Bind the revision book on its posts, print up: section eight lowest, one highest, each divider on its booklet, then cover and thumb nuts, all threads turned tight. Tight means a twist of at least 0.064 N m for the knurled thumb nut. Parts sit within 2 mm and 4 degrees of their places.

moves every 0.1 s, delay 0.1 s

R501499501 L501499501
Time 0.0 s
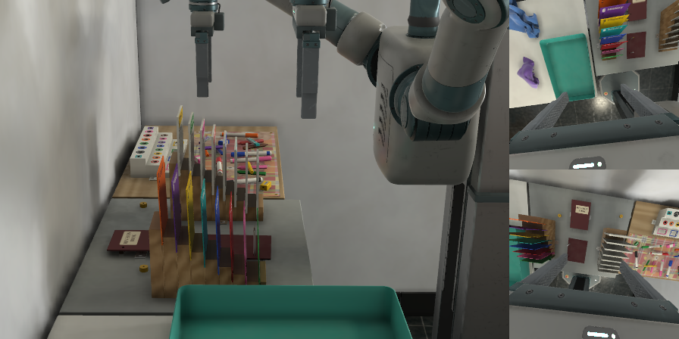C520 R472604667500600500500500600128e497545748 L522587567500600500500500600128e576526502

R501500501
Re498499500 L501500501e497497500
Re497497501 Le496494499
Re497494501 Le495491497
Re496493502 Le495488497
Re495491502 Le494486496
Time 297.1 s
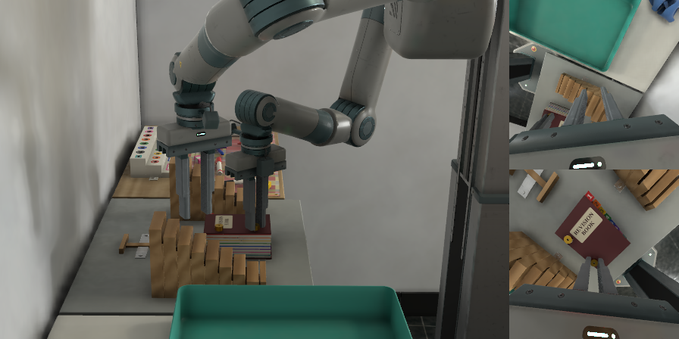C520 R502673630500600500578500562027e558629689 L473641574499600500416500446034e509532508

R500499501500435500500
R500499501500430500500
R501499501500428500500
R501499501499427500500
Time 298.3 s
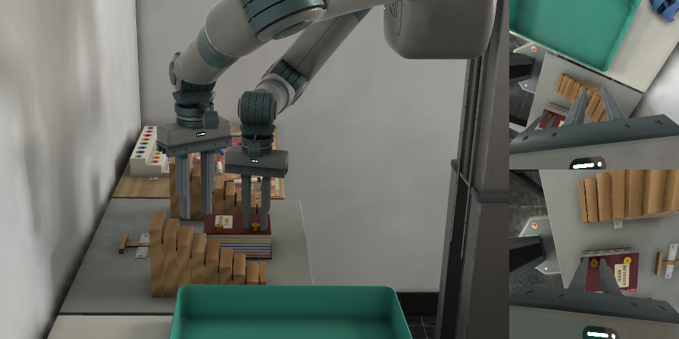C520 R501673630499600500400499491027e517609713 L473641574499600500416500446034e509532508

R501499502500428499500
R501499501500428500500
R501499501500428500500
R501499501500428500500
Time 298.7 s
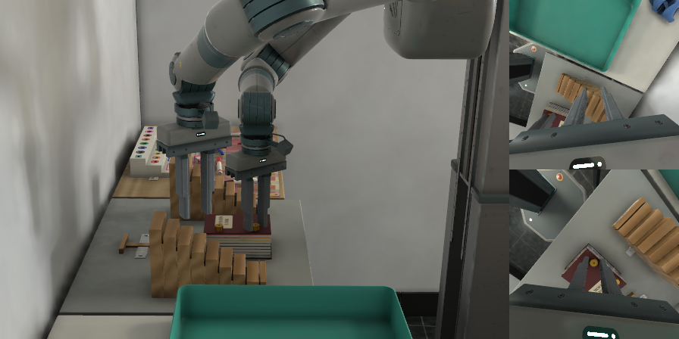C520 R501673630499600500432500427027e506598714 L473641574499600500416500446034e509532508

R501499501500428500500
R501499501500428500500
R501499501500428499500
R501499501500428499500
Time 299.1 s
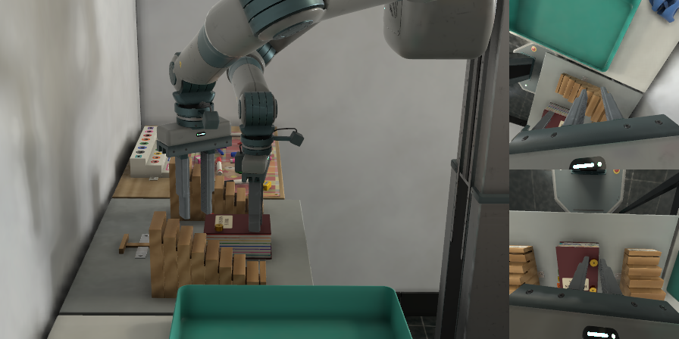C520 R501673630499600500509500400027e497587712 L473641573499600500416500446034e509532508

R501499501500428499500
R501499501500432500500
R501498501500451500500
R501499501500473500500
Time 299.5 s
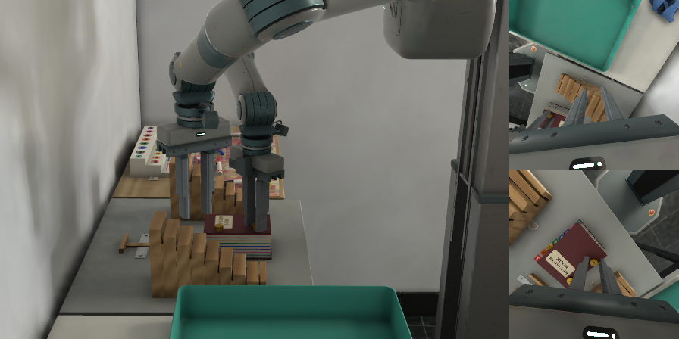C520 R501673630500600500576500435027e490577709 L473641573499600500416500446034e509532508

R501499501
hold
hold
hold
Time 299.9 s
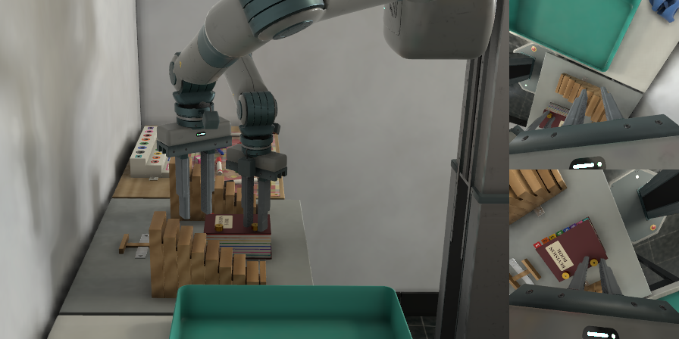C520 R501673630500600500581500442027e490576709 L473641574499600500416500446034e509532508

hold
R501499501500524500485
R501499501500547500500
R501499501499564500500
R501499501499570500500
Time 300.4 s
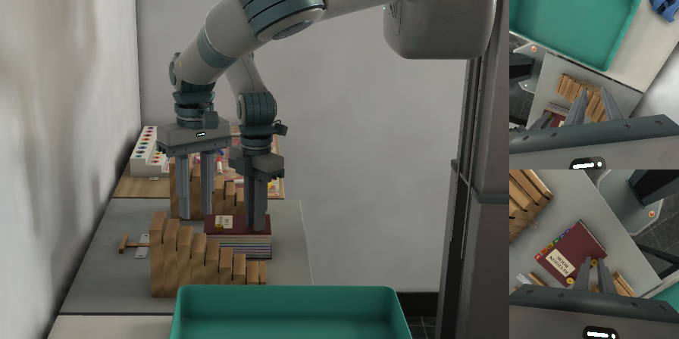C520 R501673630500600500542500409017e493581711 L473641573500600500416500446034e509532508

R501499501500572500500
R501499501500573500500
R501499500500572500500
R501499500499572500500
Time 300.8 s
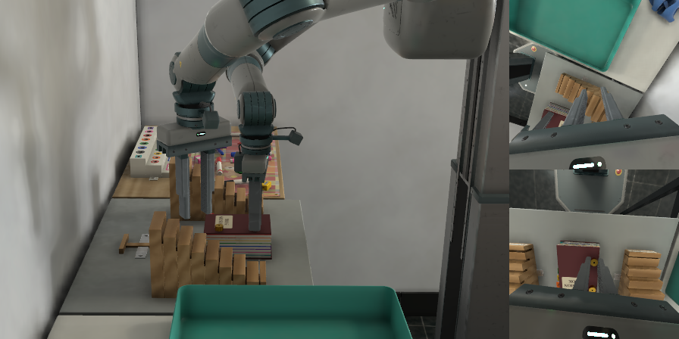C520 R501673630500600500471500404017e500592714 L473641574499600500416500446034e509532508

R501499500499572500500
R502499500500573500500
R502499500500573500500
R501499500500572500500
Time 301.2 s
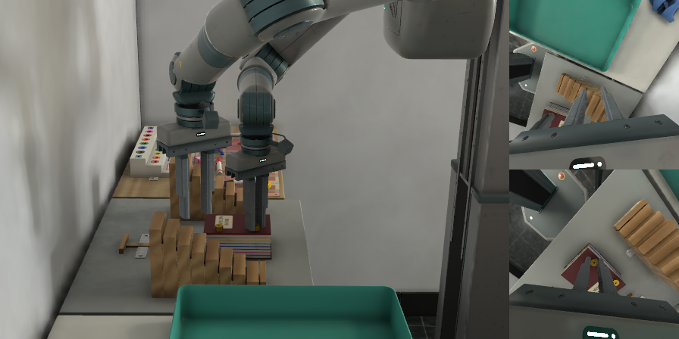C520 R501673630500600500409500458017e510603714 L473641574499600500416500446034e509532508

R501499500499572500500
R501499500499572500500
R501499501499572500500
R501499501500572500500
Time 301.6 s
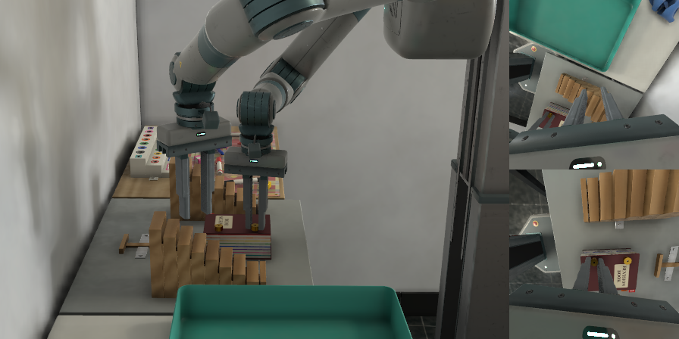C520 R501673630500600500408500539017e522613712 L473641573499600500416500446034e509532508

R501499501500572500500
R501499501500573500500
R501499501500573500500
R501499501500572500500
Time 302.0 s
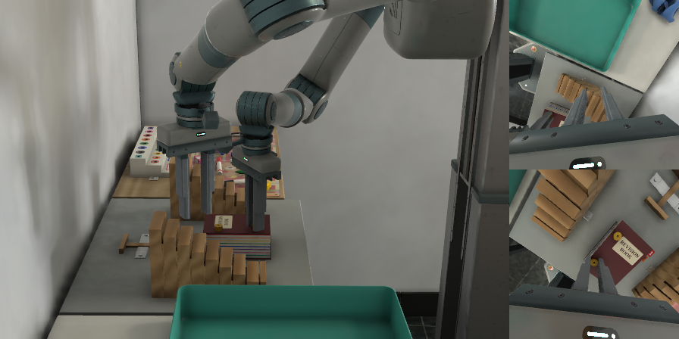C520 R501673630500600500468500595017e536622706 L473641573499600500416500446034e509532508

R501499501500572500500e541518471
R501499501500572500500
R501499501499572500500
R502499501499568500500
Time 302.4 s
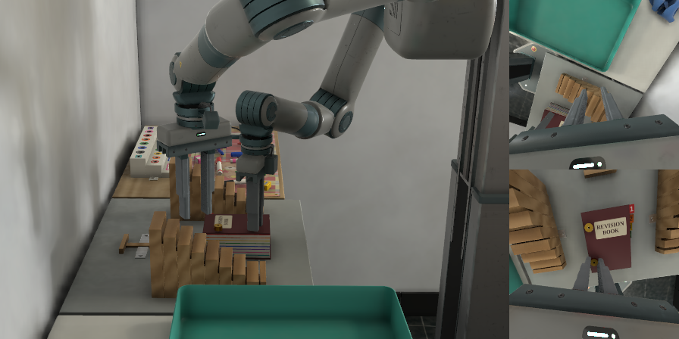C520 R501673630500600500549500587017e551628695 L473641573500600500416500446034e509532508

R502499501500549500500e527505474
R502499501500527500500
hold
hold
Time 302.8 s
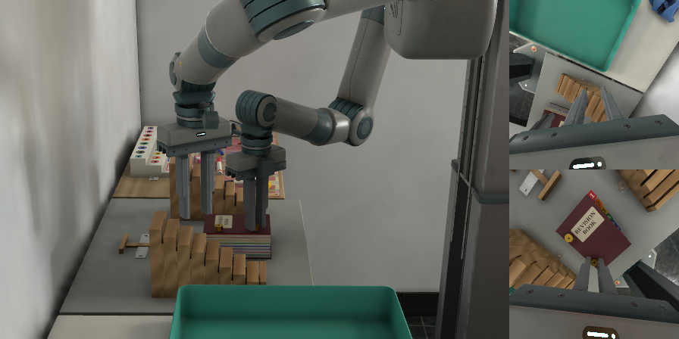C520 R501673630500600500581500558017e558629689 L473641573499600500416500446034e509532508

hold
hold
R501499500500476500510
R501499500500453500500
R500499501500436500500
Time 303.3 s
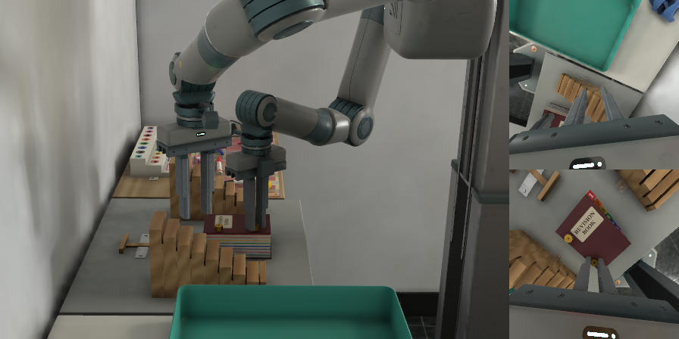C520 R502673630500600500573500568027e555629692 L473641573499600500416500446034e509532508

R500499502500430500500e454486535
R501499502500428500500
R501499501500428500500
R502499501500428499500
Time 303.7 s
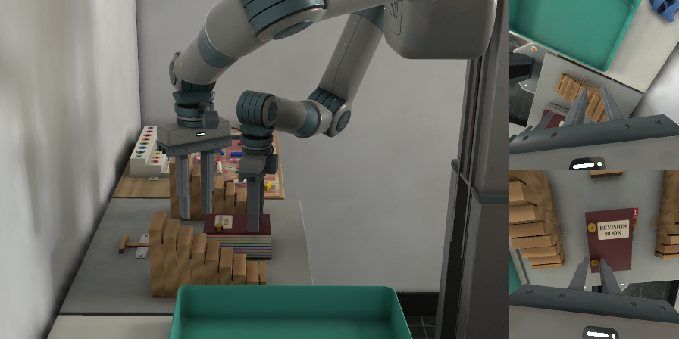C520 R501673630499600500502500600027e540624703 L473641574499600500416500446034e509532508

R501499501500428499500
R501499501500428499500
R501499502500428499500
R501499501500428499500
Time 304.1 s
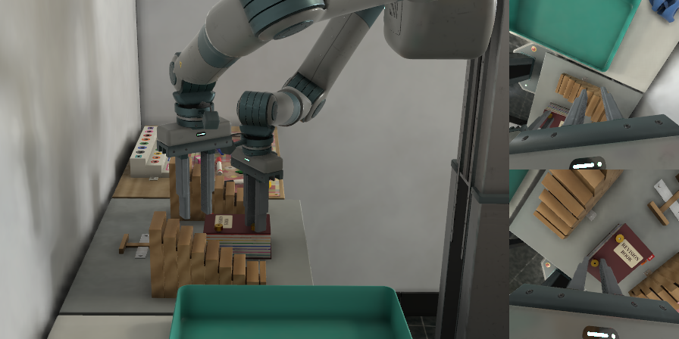C520 R501673630499600500427499568027e526616710 L473641573499600500416500446034e509532508

R501499502500428500500
R501499501500428500500
R501499501500428500500
R501499501500428499500
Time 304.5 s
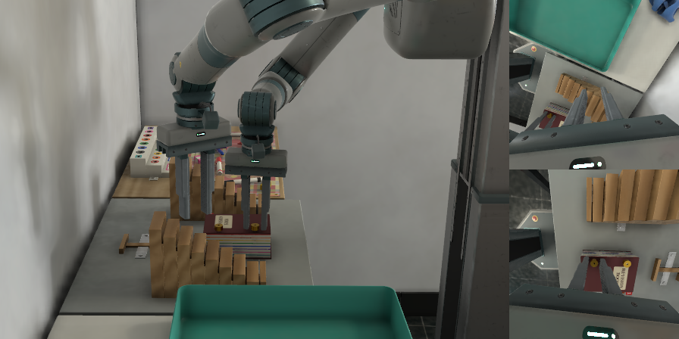C520 R501673630499600500400499491027e514606714 L473641574499600500416500446034e509532508

R501499501500428499500
R501499501500428499500
R501499501500428500500
R501499501500428500500
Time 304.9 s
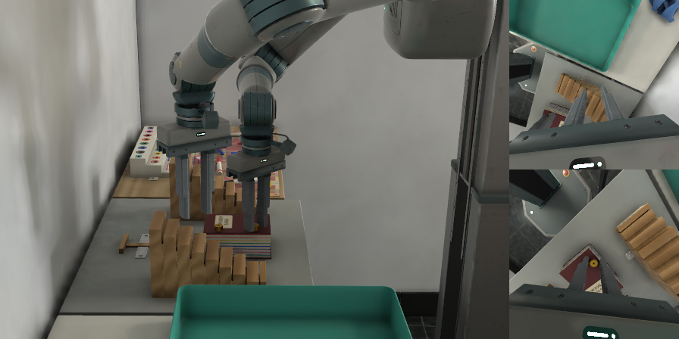C520 R501673630500600500440500420027e503595714 L473641573499600500416500446034e509532508

R501499501500428500500
R501499501500428499500
R501499502500428499500
R501499502500428499500
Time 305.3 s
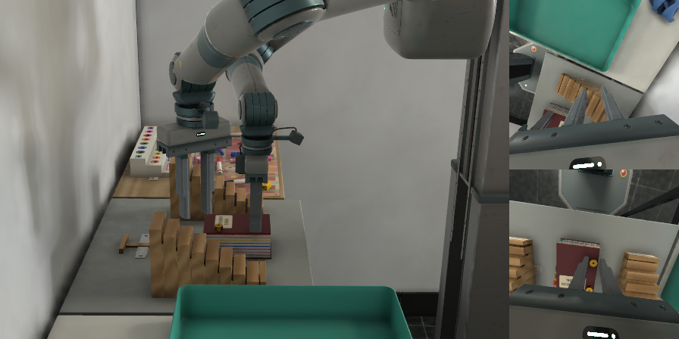C520 R501673630500600500520500402027e495585711 L473641573499600500416500446034e509532508

R501499501500432500500
R501499501500451500500
hold
hold
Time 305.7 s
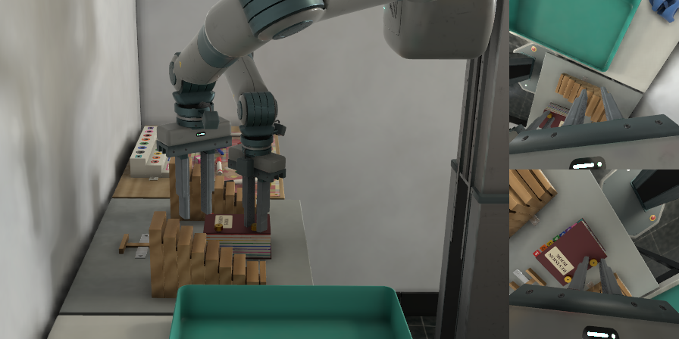C520 R501673630499600500578501438027e490577709 L473641573499600500416500446034e509532508

R501499501
hold
hold
R501499501500524500485
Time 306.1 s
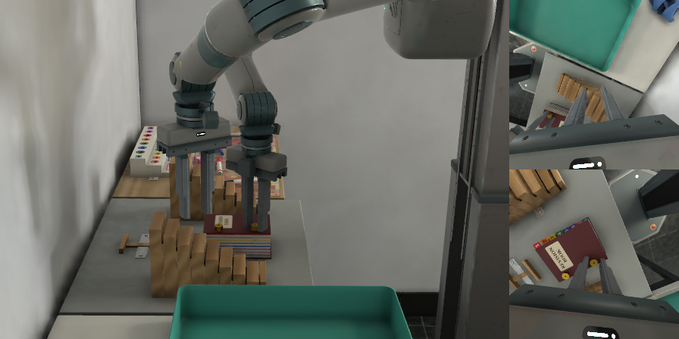C520 R501673630500600500581500441027e490576709 L473641574499600500416500446034e509532508

R501499501500548500500
R501499501499566500500
R502499501499573500500
R502499501499575500500
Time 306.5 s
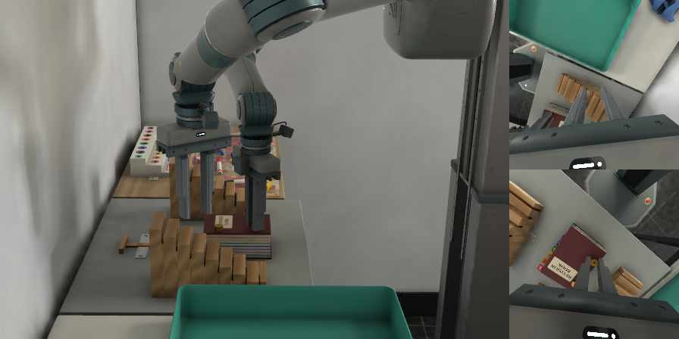C520 R501673630500600500531500405017e495584712 L473641574500600500416500446034e509532508

R502499500500575500495
R501499500500575500500
R501499500500575500500
R501499500499575500500
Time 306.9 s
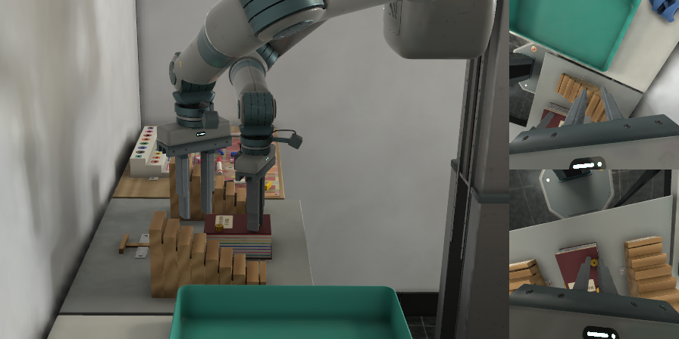C520 R501673630500600500438500422017e503595714 L473641573499600500416500446034e509532508

R501499500499575500500
R501499500499575500500
R501499500500575500500
R501499501500575500500
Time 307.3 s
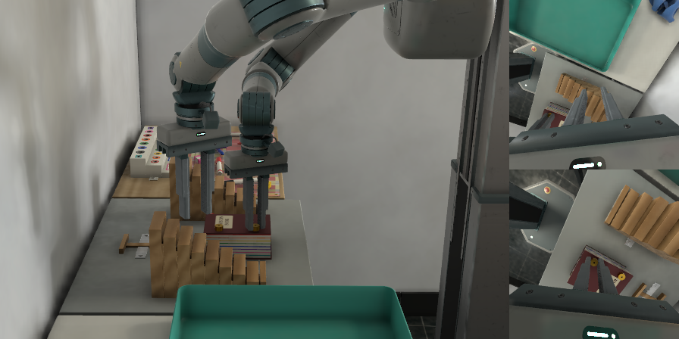C520 R501673630500600500401500486017e514606714 L473641574499600500416500446034e509532508

R501499501500575500500
R501499501500575500500
R501499501500575500500
R501499501500575500500e539525482
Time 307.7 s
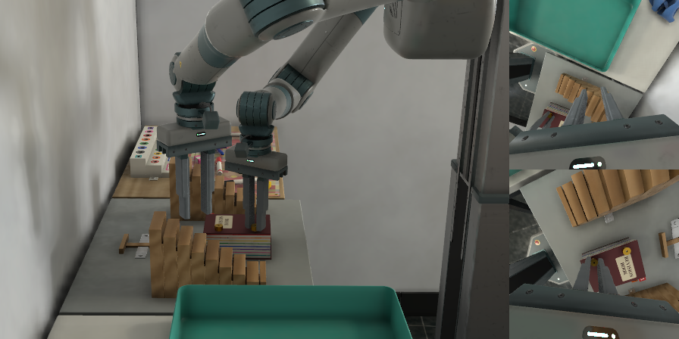C520 R501673630500600500433500574017e527617710 L473641573499600500416500446034e509532508

R501499501499575500500
R501499501499574500500
R501499501500574500500
R501499501500575500500
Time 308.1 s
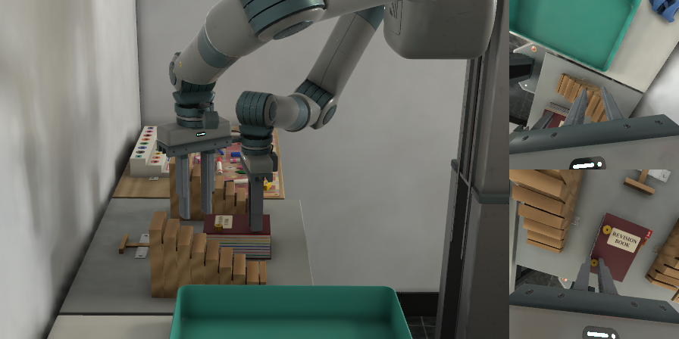C520 R501673630500600500502500600017e542625703 L473641573499600500416500446034e509532508

R501499500500575500500e544515465
R501499501500575500500
R502499501500571500500
R502499501500551500500
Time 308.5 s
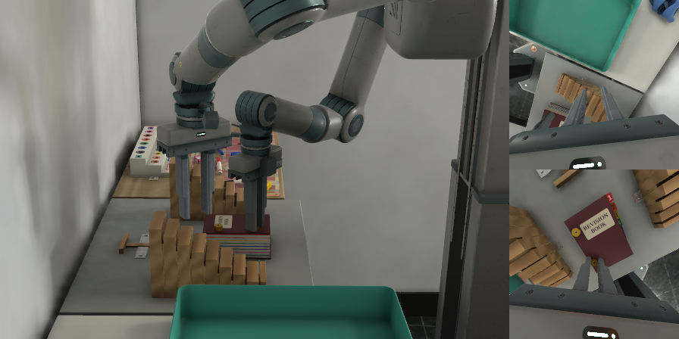C520 R501673630500600500577500563017e557629690 L473641573499600500416500446034e509532508

hold
hold
hold
hold
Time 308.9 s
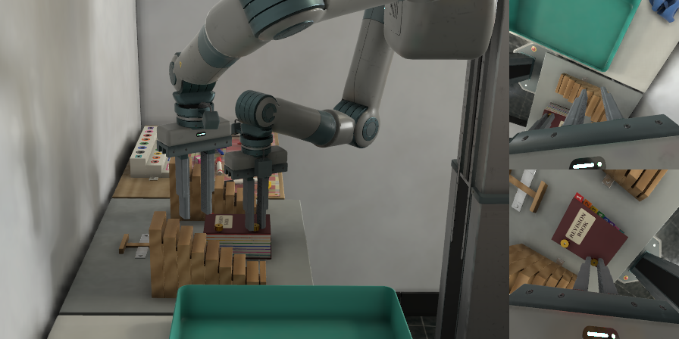C520 R501673630500600500590500543017e561630686 L473641574499600500416500446034e509532508

hold
R501499500500476500510e482498515
R501499500500452500500
R500499501500433500500
R500499502500427500500
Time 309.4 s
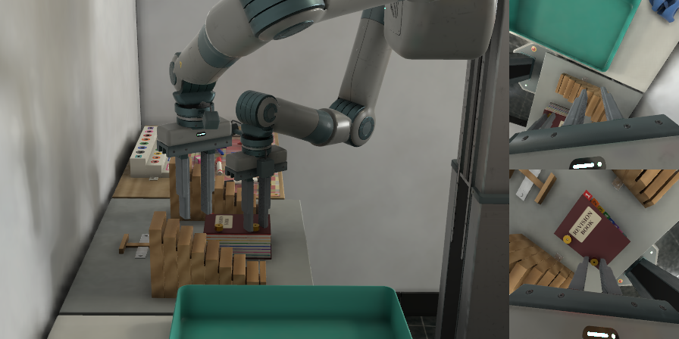C520 R501673630499600500565500576027e554629693 L474641573499600500416500446034e509532508

R501499502500425499500e451484537
R501499501500425499500
R501499501500425499500
R501500501500425499500
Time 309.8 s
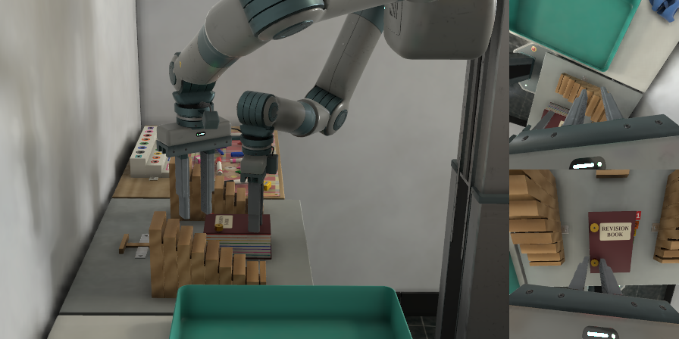C520 R501673630499600500484499599027e538623704 L473641574499600500416500446034e509532508

R501499502499426499500
R501499502499426499500
R501499502500426499500
R501499501500425500500
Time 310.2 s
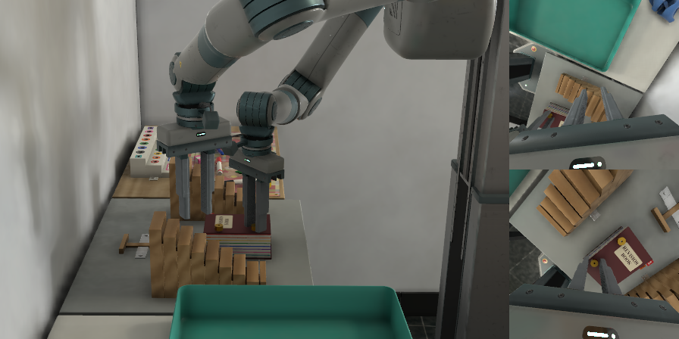C520 R501673630500600500420500560027e524614711 L473641574499600500416500446034e509532508

R501499501500425500500
R501499501500425500500
R501499501500426499500
R501499501500426499500
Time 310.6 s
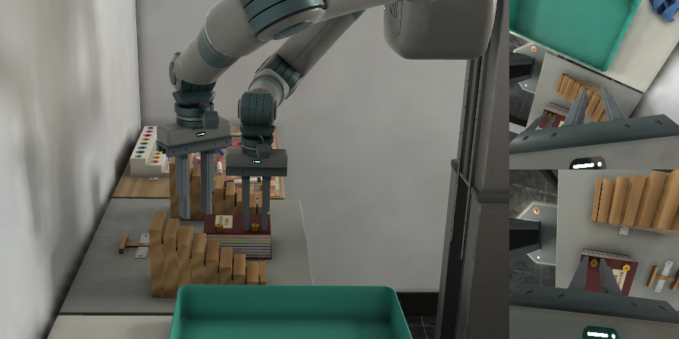C520 R501673630499600500402499478027e511604714 L473641573499600500416500446034e509532508

R501499501500426499500
R501499501500425500500
R501499501500425500500
R501499501500425500500
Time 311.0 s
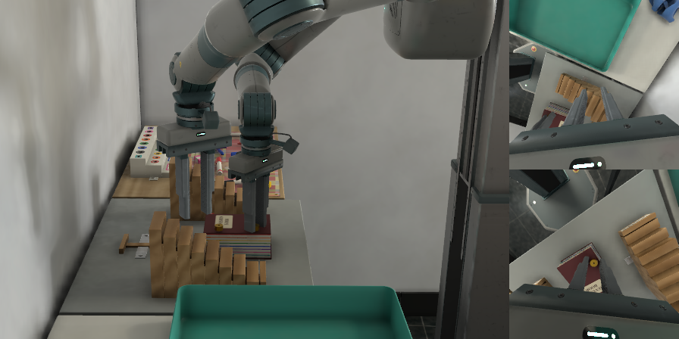C520 R501673630499600500464500407027e501593713 L473641574499600500416500446034e509532508

R501499501500426499500
R501499501500426499500
R501499502500426499500
R501498501500429500500
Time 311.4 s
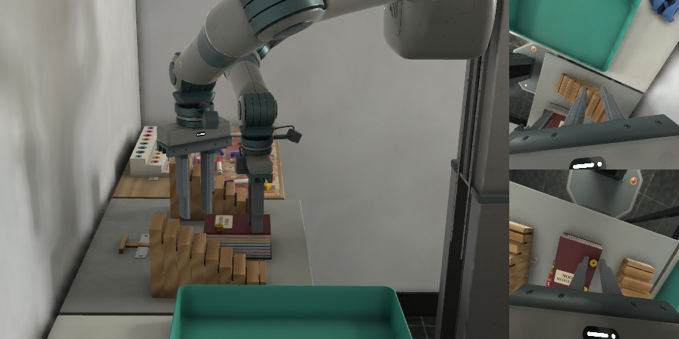C520 R501673630500600500537500407027e493582710 L473641573499600500416500446034e509532508

R501498501500449500500
hold
hold
hold
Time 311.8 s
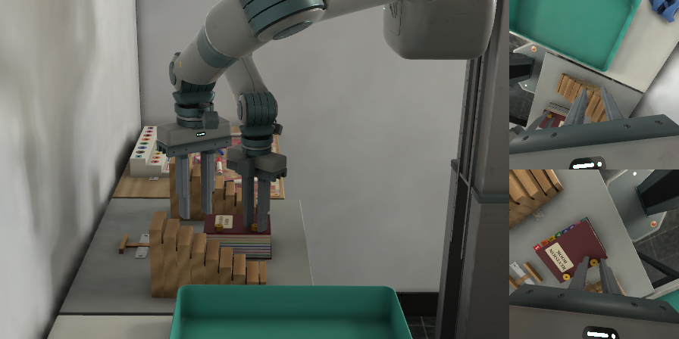C520 R501673630500600500580500440027e490576708 L473641573499600500416500446034e509532508

hold
hold
hold
R501500501499524500485
R501500501499548500500
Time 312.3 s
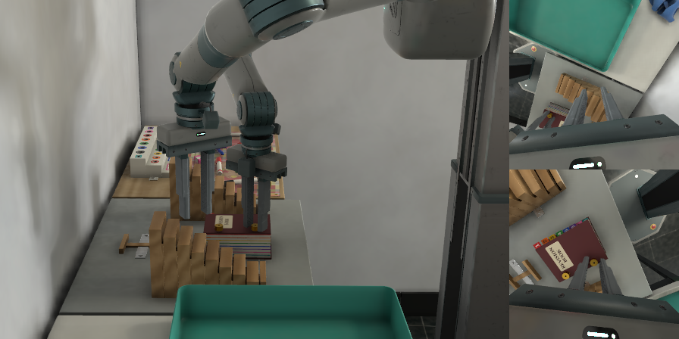C520 R501673630500600500577500436017e490577709 L473641573499600500416500446034e509532508

R502500501499566500500
R502500501500572500500
R502500501500575500500
R501500501500575500500
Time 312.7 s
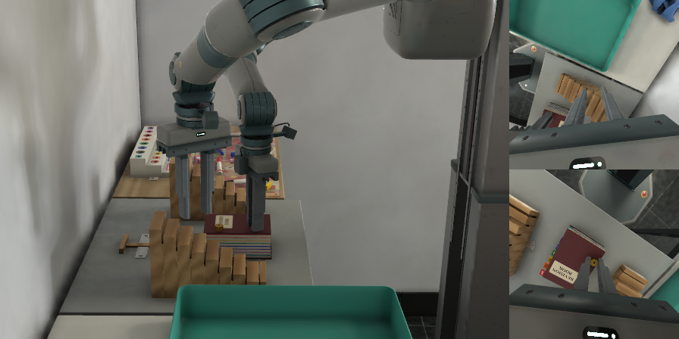C520 R501673630499600500520500402017e496587712 L473641574499600500416500446034e509532508

R501500500499575500500
R501500500499575500500
R501500500499576500500
R501500500499576500500
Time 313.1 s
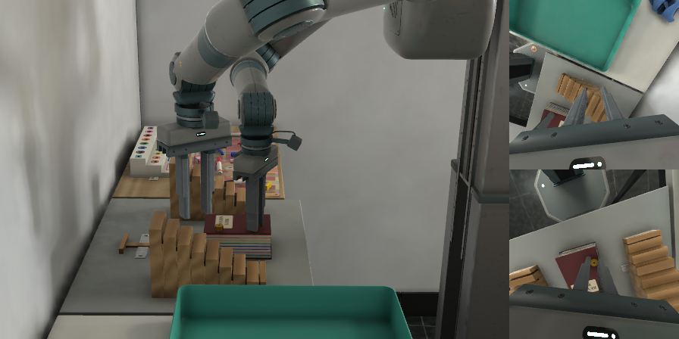C520 R501673630500600500430500428017e505598714 L473641574499600500416500446034e509532508

R501500500499576500500
R501500500499575500500
R501500500499575500500e534529494
R501499500499575500500
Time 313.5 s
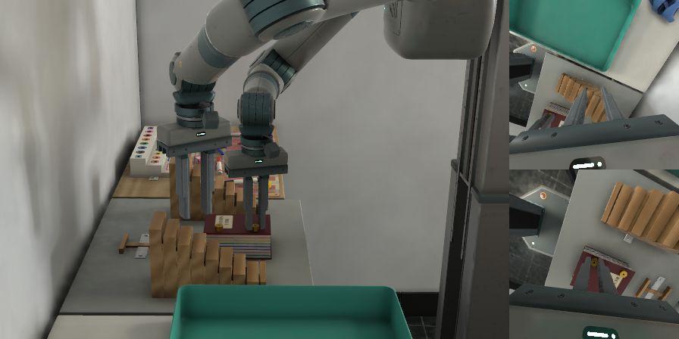C520 R501673630500600500400500496017e517609713 L473641573499600500416500446034e509532508

R501499500500576500500
R501499500500576500500
R501499501500575500500
R501499501499575500500
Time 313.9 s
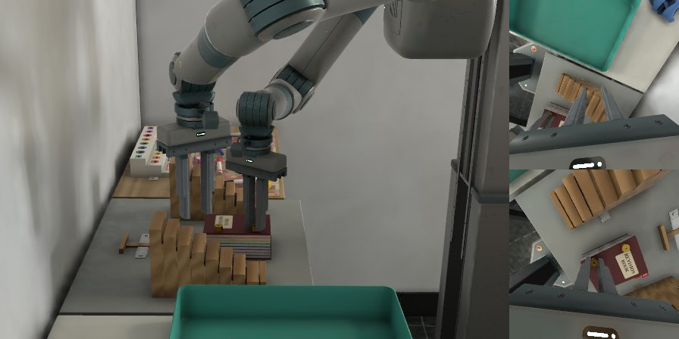C520 R501673630500600500441500581017e530618709 L473641573500600500416500446034e509532508

R501499501499575500500
R501499501500575500500
R501499501500575500500e543518469
R501499501500575500500
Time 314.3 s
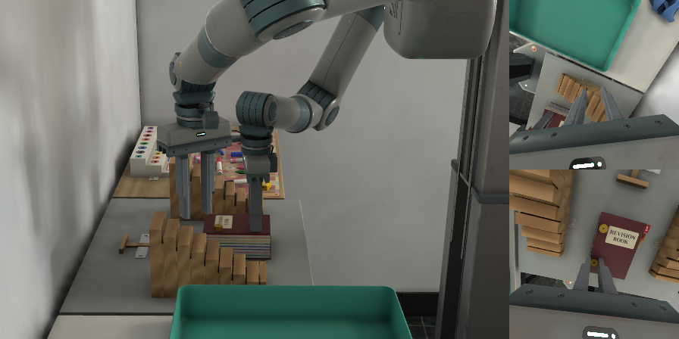C520 R501673630500600500513500599017e545626700 L473641573499600500416500446034e509532508

R501499501500575500500
R502499501500572500500
R502499502500551500500e529505472
R502499502500528500500
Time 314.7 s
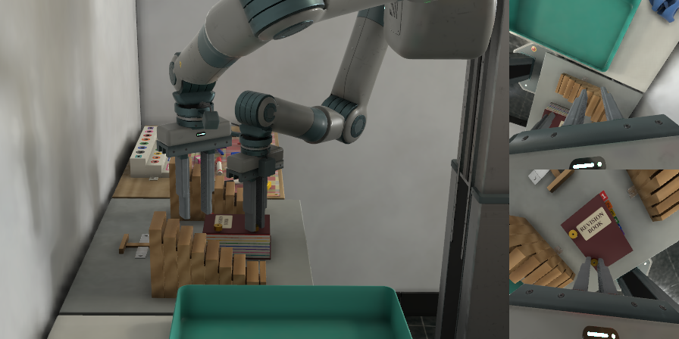C520 R501673630500600500583500556017e559629688 L473641573499600500416500446034e509532508

hold
hold
hold
hold
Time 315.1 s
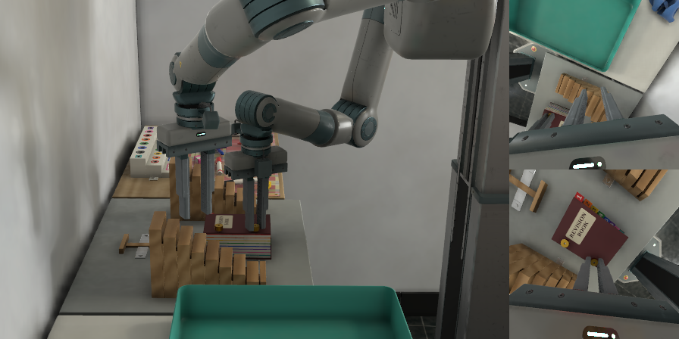C520 R501673630500600500590500543017e560630687 L473641574499600500416500446034e509532508

R501499501500476500510
R501499501500452500500
R500499501500433500500e457491537
R500500501500427500500
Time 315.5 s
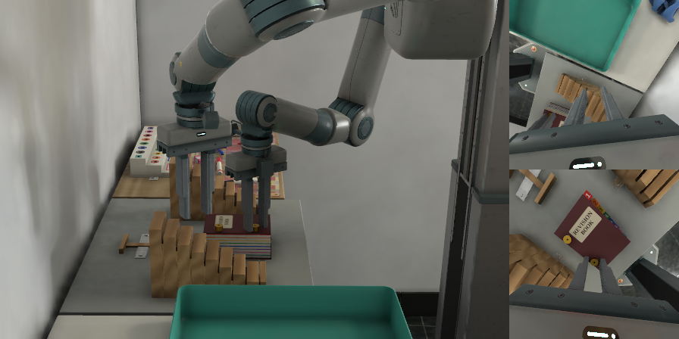C520 R501673630500600500572500569027e553628694 L474641573499600500416500446034e509532508

R501500502500426500500
R502500501500426499500
R502499501500425499500
R502499501500425499500e452475526
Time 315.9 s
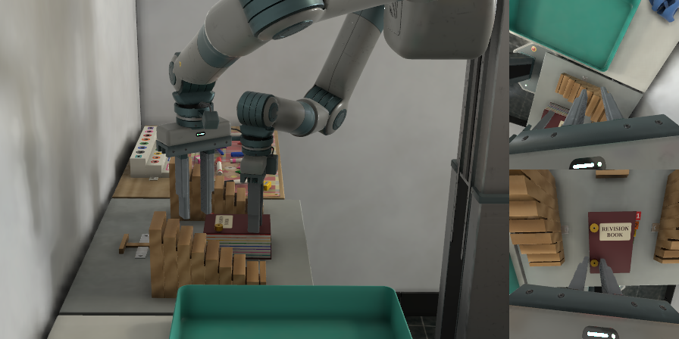C520 R501674630499600500495500600027e538623704 L473641574499600500416500446034e509532508

R501499502500425499500
R501499502500426499500
R501499501500426499500
R501499501500426499500
